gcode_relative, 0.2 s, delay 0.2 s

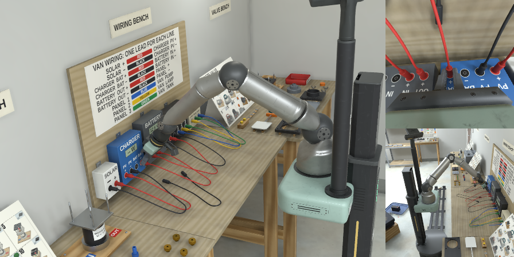R 710 151 94, 57 -1 -82, 1 100 0, 14. Base. Camera -273 1566 951, 43 -81 -39, -90 -44 -8

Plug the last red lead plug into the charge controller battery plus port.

G91 G1 X0.0 Y0.0 Z0.0 A0.0 B0.0 C0.0 S30.5
